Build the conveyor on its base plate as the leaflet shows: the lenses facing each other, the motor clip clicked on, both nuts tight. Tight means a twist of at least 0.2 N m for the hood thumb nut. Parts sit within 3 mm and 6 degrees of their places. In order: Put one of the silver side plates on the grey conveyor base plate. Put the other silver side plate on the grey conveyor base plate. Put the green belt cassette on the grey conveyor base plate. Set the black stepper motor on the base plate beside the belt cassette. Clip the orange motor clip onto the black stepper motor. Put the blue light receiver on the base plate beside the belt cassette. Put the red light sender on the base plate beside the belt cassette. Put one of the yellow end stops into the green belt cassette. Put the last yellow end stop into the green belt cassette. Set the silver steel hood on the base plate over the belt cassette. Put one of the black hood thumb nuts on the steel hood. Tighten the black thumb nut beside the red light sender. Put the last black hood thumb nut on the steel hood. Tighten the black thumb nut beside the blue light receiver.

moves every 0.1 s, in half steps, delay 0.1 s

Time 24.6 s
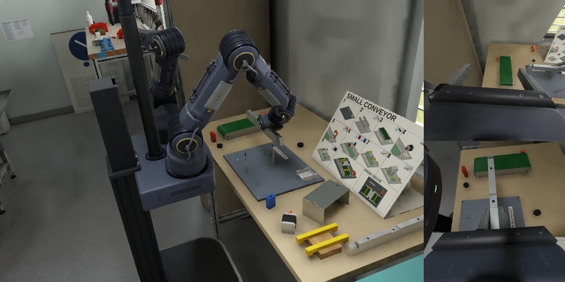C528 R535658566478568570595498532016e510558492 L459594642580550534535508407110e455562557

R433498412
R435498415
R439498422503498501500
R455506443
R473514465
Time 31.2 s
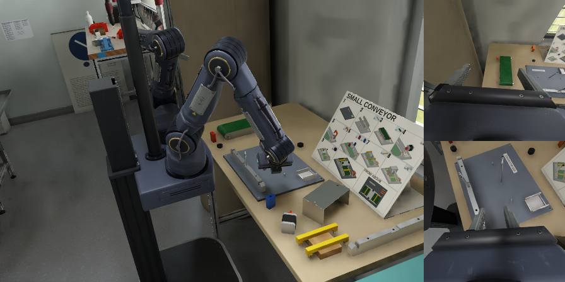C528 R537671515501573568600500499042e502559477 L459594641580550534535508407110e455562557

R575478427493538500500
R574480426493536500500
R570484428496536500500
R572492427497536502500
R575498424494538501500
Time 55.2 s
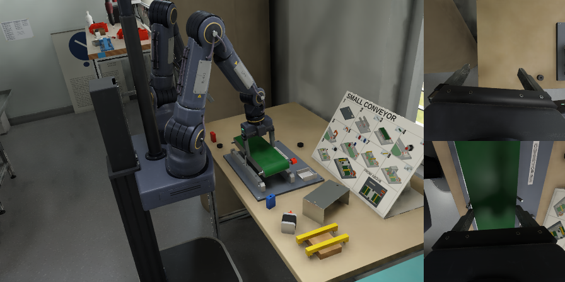C528 R529671543509600503594491532094e490546516 L481654659546588511523500403110e448543602

R498516501502500499490
R497510499500500500490
R497504499500500500490
R500502500502500499490
R503504501
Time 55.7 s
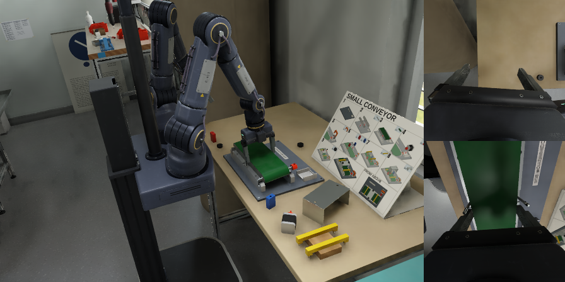C528 R529676543509600503594490532099e494548521 L481654659546588511523500403110e448543602

R502504499
R500502500
R496502500
R494504499
R494506499
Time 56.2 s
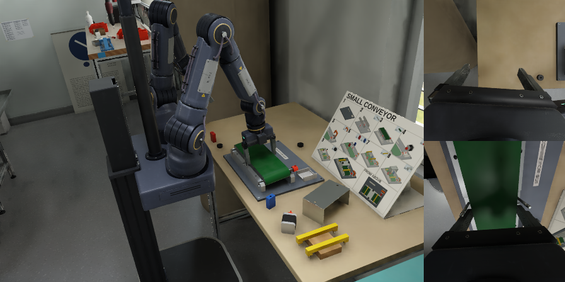C528 R529678544510599503594490532100e496549523 L481654659546588511523500403110e448543602

R497506499501500502500
R499506498497500507500
R500508500496500512500
R500508500497500511500
R500504500499500510500
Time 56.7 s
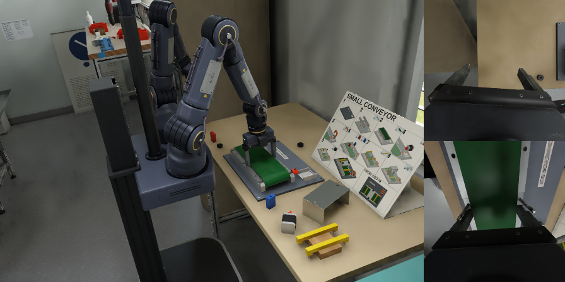C528 R529682544505600501595495532100e501551525 L480654659546588511523500403110e448543602

R498500501
hold
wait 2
R499500498500500500510
hold
hold
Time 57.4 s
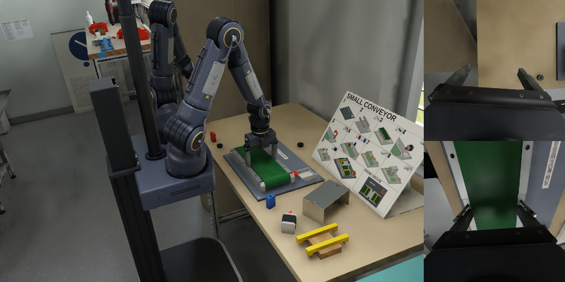C528 R529683544500600500595500533100e503553525 L480654659546588511523500403110e448543602

hold
R497500499
hold
hold
R499478498
R499454498
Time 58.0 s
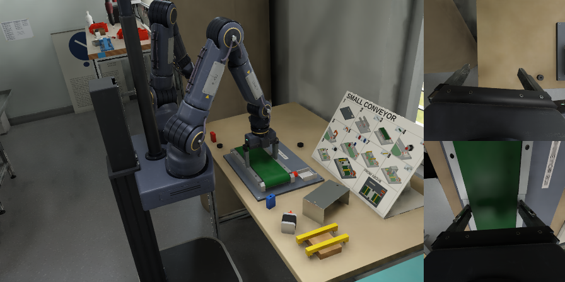C528 R529682544500600500595500532110e502552524 L481654659546588511523500403110e448543602

R497436499
R496434498500498500460
R501442490502492499460
R503456482503484501460
R504478472504474502500
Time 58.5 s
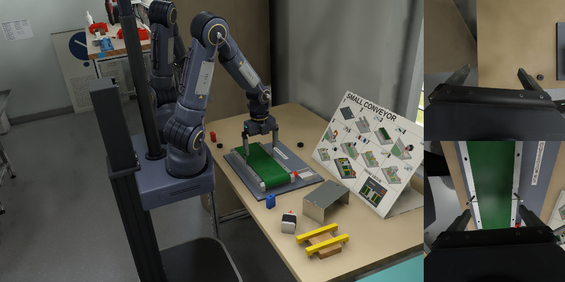C528 R529668543500600501593499536109e493547514 L480654659546588511523500403110e448543602

R504498465505466504463
R504508462507464503500
R503508460507462503500
R502506461505462504500
R502506461505462504500
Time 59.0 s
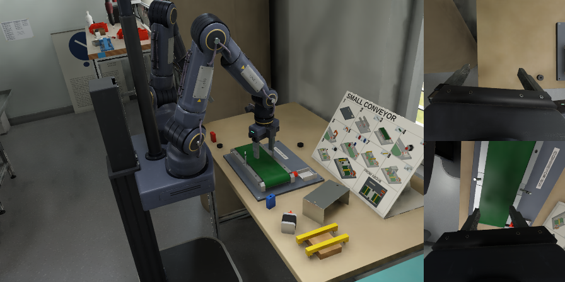C528 R531668533496600505577500564066e493547504 L481654659546588511523500403110e448543602

R503506463505462504500
R503506460504462507500
R503506460504462507500
R502508461503464505500
R501508460503462505500
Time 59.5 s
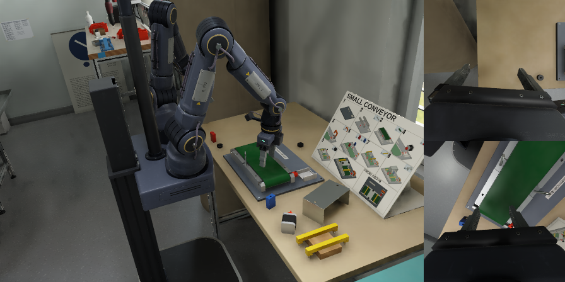C528 R532669523488599507551500586066e496549498 L481654659546588511523500403110e448543602

R502506458501462506500
R502506458501462506500
R503506460501462506500
R503506460500462507500
R502506458500462507500
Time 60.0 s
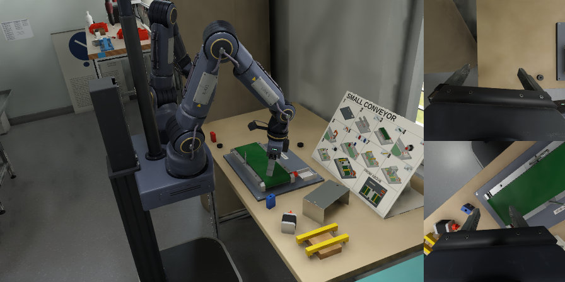C528 R533672512480598504518500598066e499551495 L481654659546588511523500403110e448543602

R501506457500462507500
R501506457500464507500
R502506458500464507500
R504506457498462508500
R505506459497462507500
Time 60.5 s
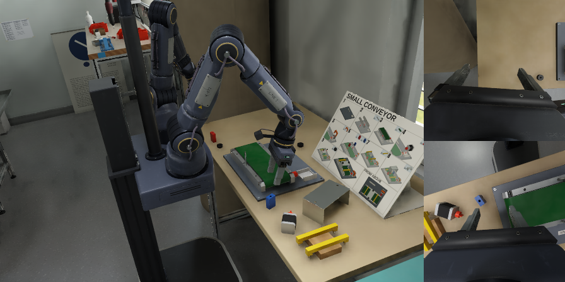C528 R534674501473596496484499599066e504554493 L481654659546588511523500403110e448543602

R504506457497462507500
R503506456497462507500
R503506456496462505500
R505506459496464505500
R505506459496464505500
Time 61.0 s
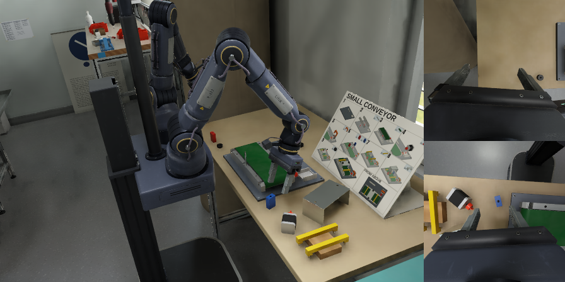C528 R536675489471594484451500587066e507556492 L481654659546588511523500403110e448543602

R504506457494464506500
R506506456494462506500
R507506458493462504500
R507506458493462504500
R506506456493462504500
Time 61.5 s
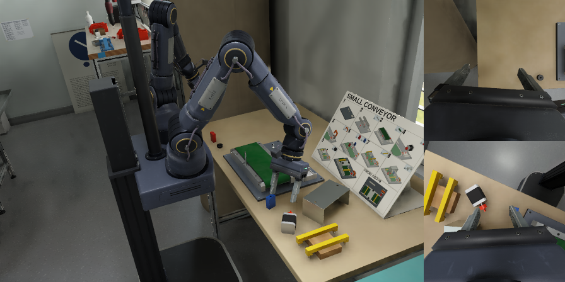C528 R538677478474592470424500565066e510558491 L481654659546588511523500403110e448543602

R507506458495464503500
R507506458494464501500
R506504461494466501500
R504502472494474501500
R503502482496482500500
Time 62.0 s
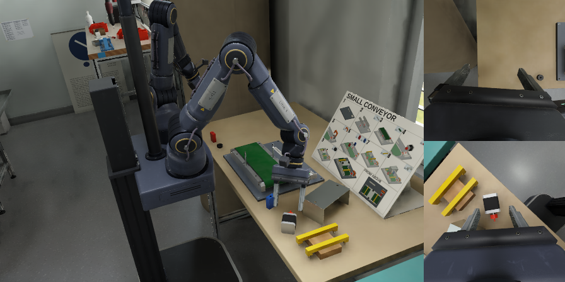C528 R540679467483589458407500537066e511559491 L481654659546588511523500403110e448543602

R501500490498490501500
hold
hold
hold
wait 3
R497520492499500498500
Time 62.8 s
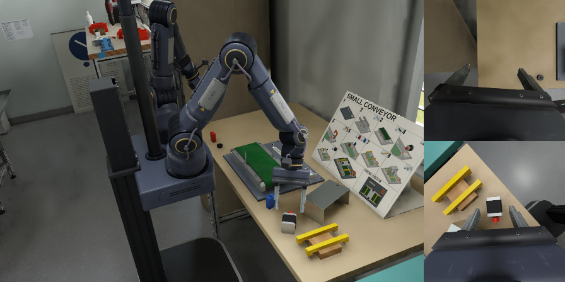C528 R540679466485589456405500532066e511559491 L481654659546588511523500403110e448543602

R495540484
R492546484
R494540487
R495522492
R498506497
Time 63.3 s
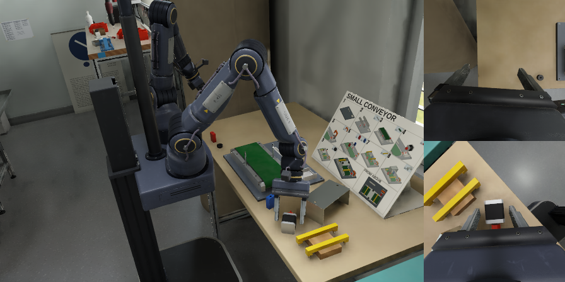C528 R540689462485588456405500532066e518564491 L481654659546588511523500403110e448543602

hold
R498498501500498500460
R498498501500498500460
R498498501500500500460
hold
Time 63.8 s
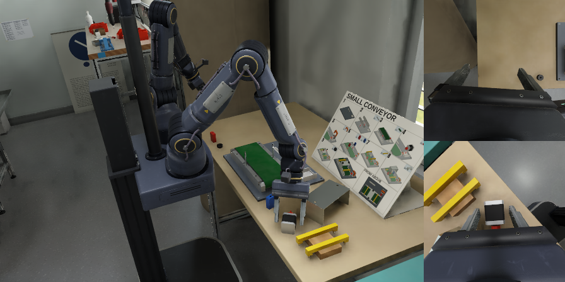C528 R540689462486588456405500531058e518565491 L481654659546588511523500403110e448543602

R497498499500500500460
R497500499500500500460
R497500499500500500490
R498500501500500500490
R498500501500500500490
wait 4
R498476501500498500500
R500452504500494500500
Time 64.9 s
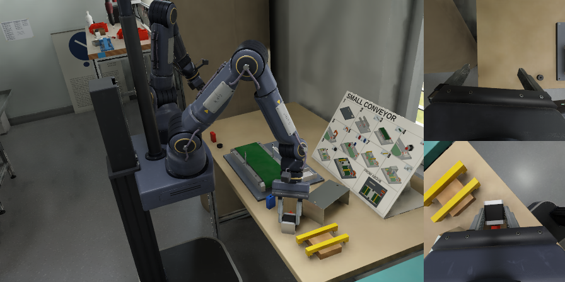C528 R540689462486588456405500531042e518565491 L481654659546588511523500403110e448543602

R506442513502482499500
R511448521502470499500
R515452528502464499500
R516454530502462499500
R516458530502462499500
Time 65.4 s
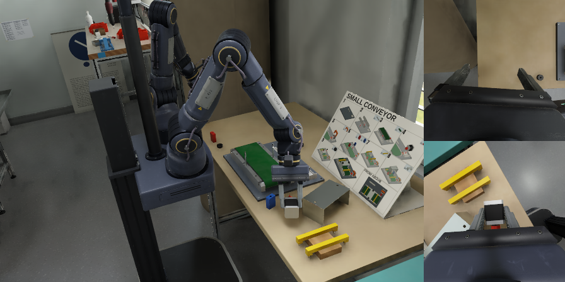C528 R543676467497589455400500509042e507556490 L481654659546588511523500403110e448543602

R515458531500460500500
R515458531501460502500
R514456529503462501500
R515458531503462501500
R515460531503462501500
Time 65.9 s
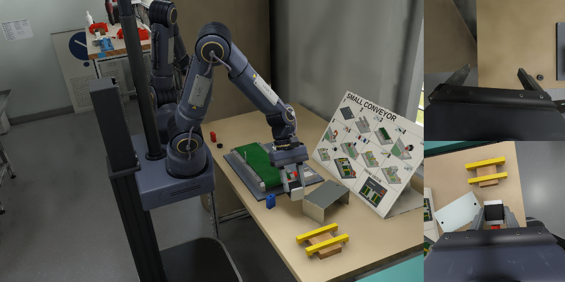C528 R547665475512590458404500473042e495551489 L481654659546588511523500403110e448543602

R516466533503462501500
R515472535502462499500
R517482539500460500500
R519490542501460502500
R520500547503460501500
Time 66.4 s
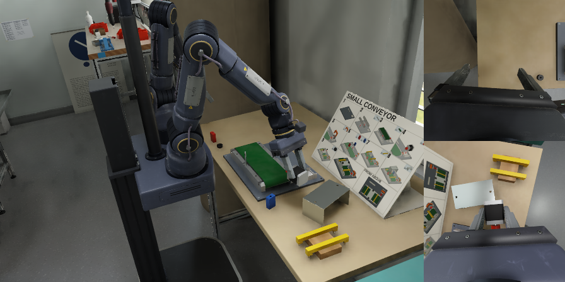C528 R553659486526591468422500437042e487548487 L481654659546588511523500403110e448543602

R520506547503462501500
R520510547501462502500
R520510547501462502500
R518510548501462502500
R518510548501462502500
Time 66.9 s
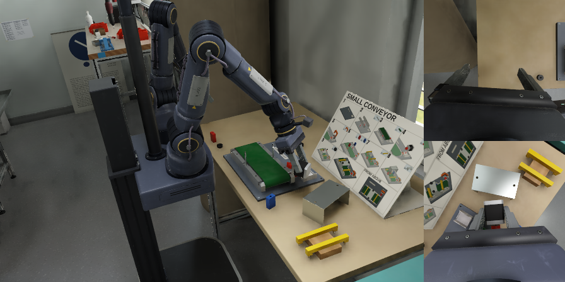C528 R558662497533592478446500416042e490549488 L481654659546588511523500403110e448543602

R518510548501460502500
R518510548501460502500
R516510549501460502500
R519510549501462502500
R518510548501462502500
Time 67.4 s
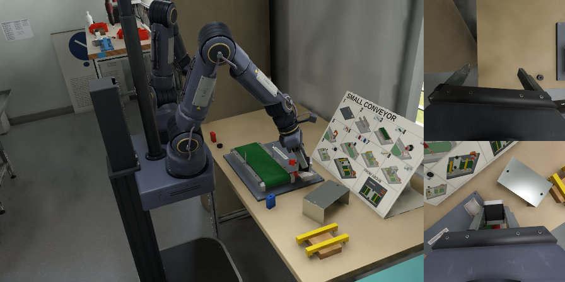C528 R563666510536593492480499402042e497551489 L481654659546588511523500403110e448543602

R516510549501460502500
R515510547501460502500
R515510547501462502500
R517510546499464503500
R515512543498466501500
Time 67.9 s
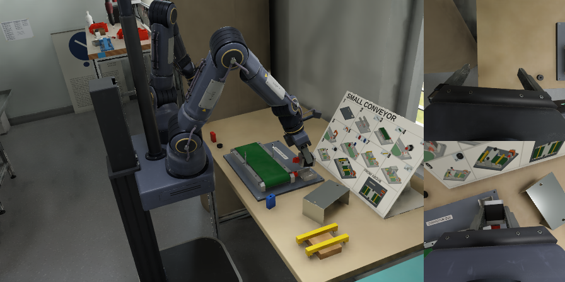C528 R569670524534594506519500402042e506557489 L481654659546588511523500403110e448543602

R509514530500474500500
R504516518500484500500
R501510509500492500500
hold
hold
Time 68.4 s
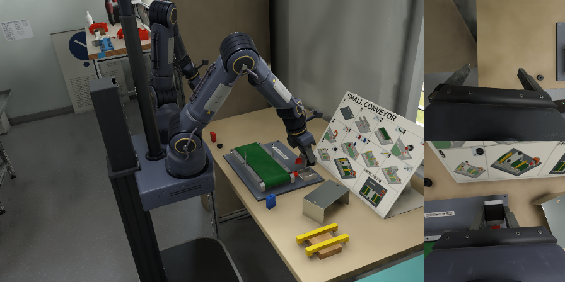C528 R571673528532594511532500405042e511560489 L481654659546588511523500403110e448543602

hold
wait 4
R497504499
R497512499
R497520499
R498522501
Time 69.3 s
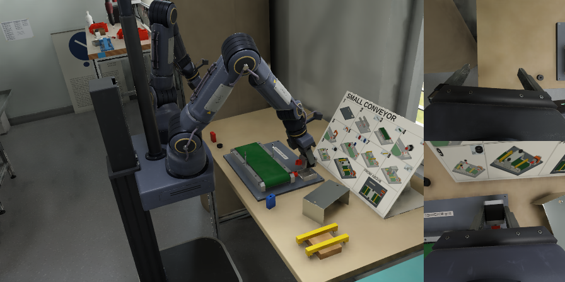C528 R571675528532594511532500405042e512560490 L481654659546588511523500403110e448543602

R498522501
R497520499
R494518499
R494514499
R496512500
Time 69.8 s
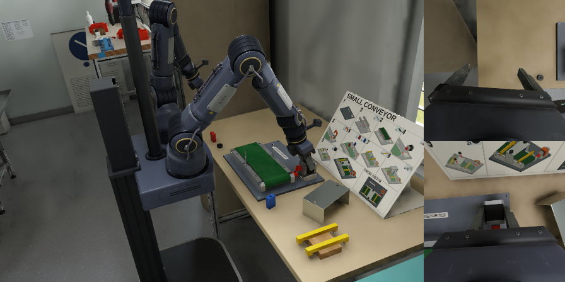C528 R571682528532594511532500405042e517563493 L481654659546588511523500403110e448543602

R498512501
R500508500
R503500501
R502498499503500493500
R494502501505500490500
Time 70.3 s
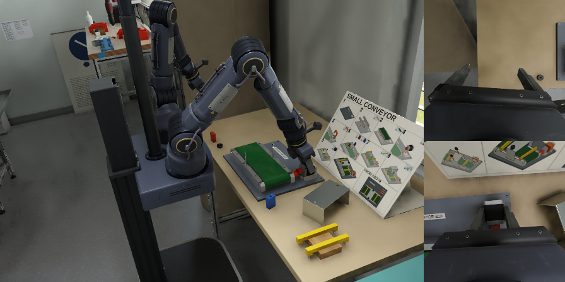C528 R571685528532594511532500405042e518564495 L481654659546588511523500403110e448543602

R481512507508498490500e495482593
R490506504506498487500e490484624
R496500500501500487500e493494599
R497500499501500490500
R497500499501500494500
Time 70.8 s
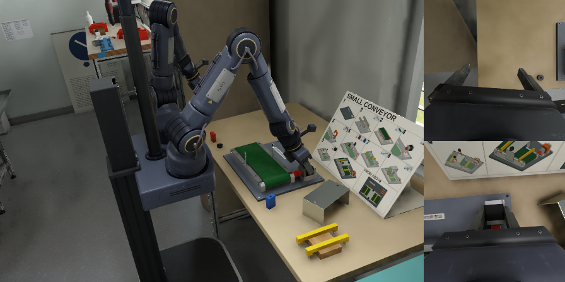C528 R570686528544589515532500405042e516560518 L481654659546588511523500403110e448543602

hold
hold
R497500499500500500524
hold
hold
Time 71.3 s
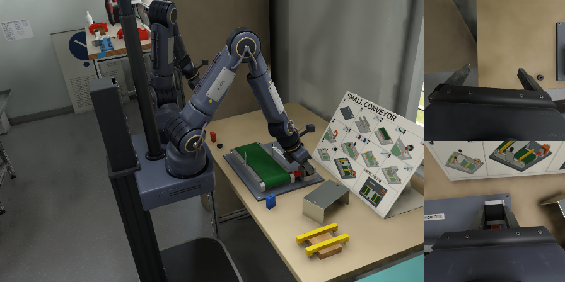C528 R570686528544588515532500405043e516560518 L481654659546588511523500403110e448543602

hold
hold
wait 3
R493480497 L513500483500500500472
R485460495 L530500465
R472446489500502500500 L544500449e512508448
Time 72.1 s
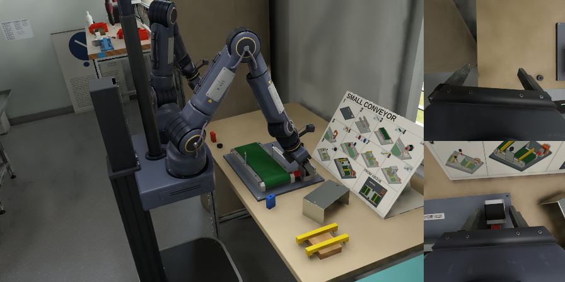C528 R570684528544588515532500405066e515559517 L482654658546588510523500403110e448543601

R457444484498504501500 L549500443e513512442
R441440478497506502500 L545500451e509512450
R427436475494508501500 L531500466e505508466
R420434474492508503500 L513498483e501504483
R423438475495508503500 L501498494
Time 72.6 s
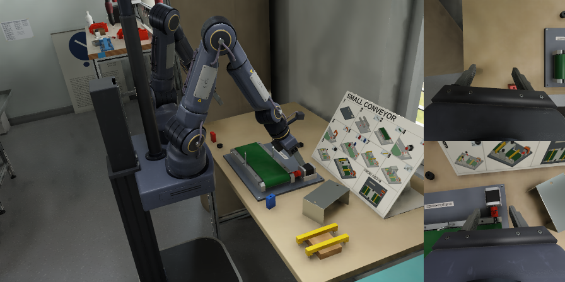C528 R558669523544589511528498404066e495548506 L493655646545589511523500403082e451546588

R425444474495508503500
R430452475495506503500
R442466479495506503500
R457482484
R478494495
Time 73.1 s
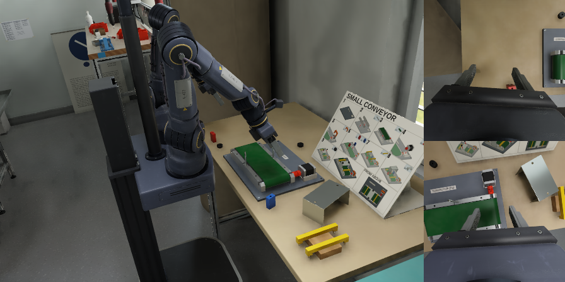C528 R539655517542590505523494403066e471548479 L493655645546588511523500403082e451546588

hold
hold
R498498501
hold
hold
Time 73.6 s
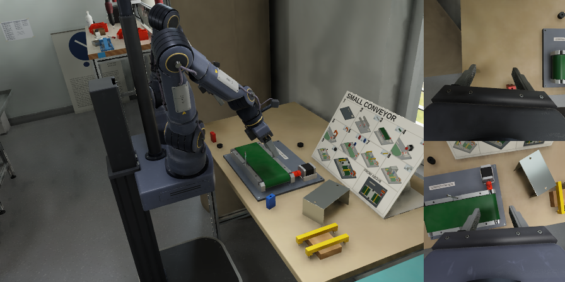C528 R537655516542591504522494403066e469550475 L494655645546588511523500403082e450546588

hold
L499500503
L498500504
hold
hold
hold
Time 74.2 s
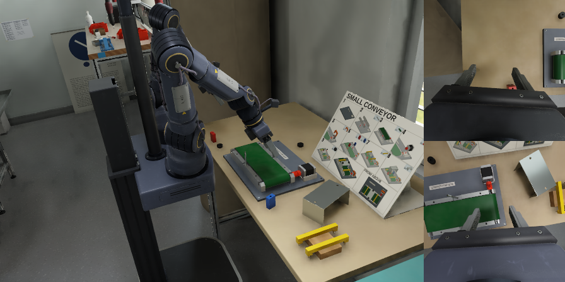C528 R536655516542591504522494403066e468550475 L493655645546588511523500403082e451546588

B500500497
B500499487
B501498472
B501497457
R499500498 B501496446
B501495436
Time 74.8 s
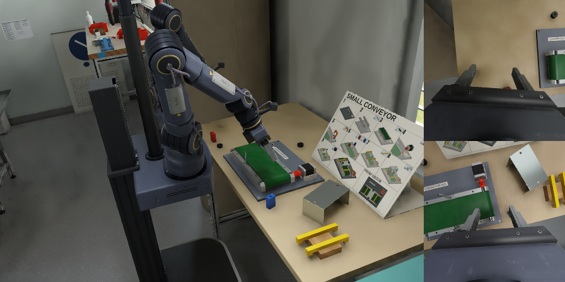C528 R534655508542591500515494401066e463550472 L501655640546588507515500401082e454546586

B501494430
B501494425
B501494426
B501495431
B501495437
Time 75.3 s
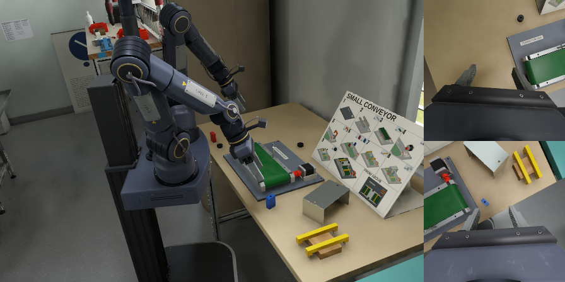C528 R520655481541591490489494401066e442550464 L522655617547588495490500401082e462546577

B501496445
B501497457
B500498473
L499500503 B500499488
hold
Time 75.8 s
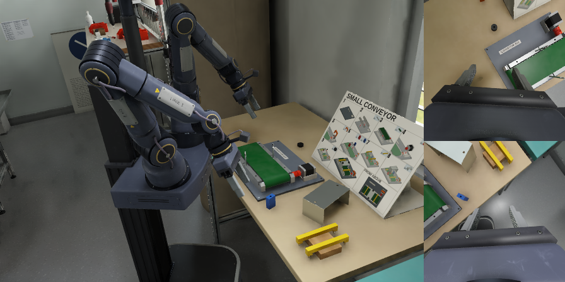C528 R507655465539591483471494404066e427550462 L532655598545588487472500404082e467546570

hold
hold
hold
hold
L503496501
L512490504501502494500
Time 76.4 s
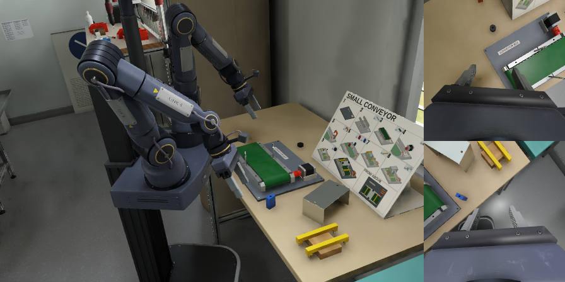C528 R506655465538591482471494405066e427550462 L533655598545588487472500404082e467546570

L528480506504506488500
L544468510504508481500
L558454513507510474500e483488544
L570442518510510470500e478486556
L579432524512510466500e478486566
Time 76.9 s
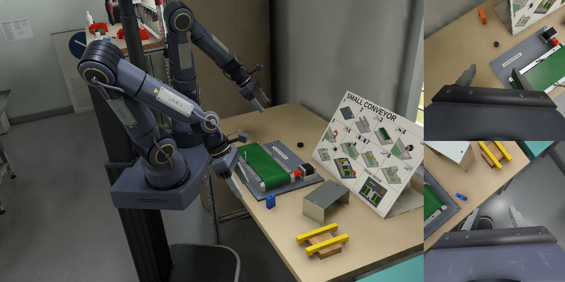C528 R506655465538591482471494404066e427550462 L544647600558581487466509406082e465544576

L580424530514508465500e480488574
L584418537515506464500e482492584
L585416546515502464500e488496595
L581422553516498469500e494504600
L576430561517496475500e502510605
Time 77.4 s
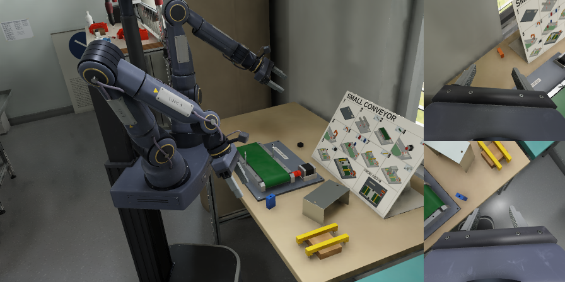C528 R506655465538591482471494404066e427550462 L566626610579561493468532411082e461542596

L570444567515494483500e511518604
L564464568514492492500e523524601
L561486563512494500500e533532597
L557508557510496508500e544540593
L552532545509500518500e554548586
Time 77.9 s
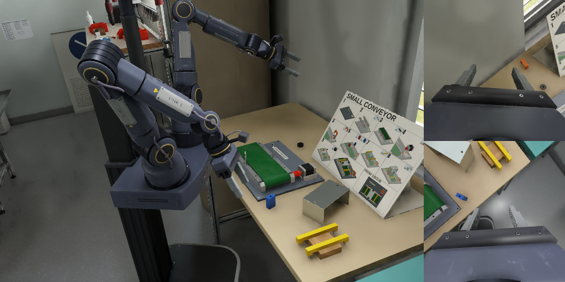C528 R506655465538591482471494404066e427550462 L585617626584554504475546415082e465547625

L545550531506504525500e562552577
L537568510503512531500e569556565
L531584490501520535500e576562557
L523588469499526536500e576562542
L514590451495530536500e578564531
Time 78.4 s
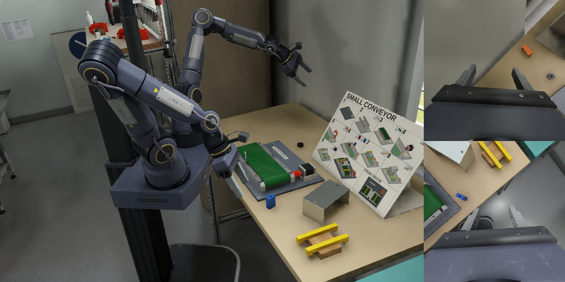C528 R506655465538591482471494404066e427550462 L596635630567574499455539420082e483562645

L505588440493534535500e577562520
L499582434492538533500e573560511
L496572429490538530500e568556502
L491560430489536524500e560552498
L487548435488532519500e549544495
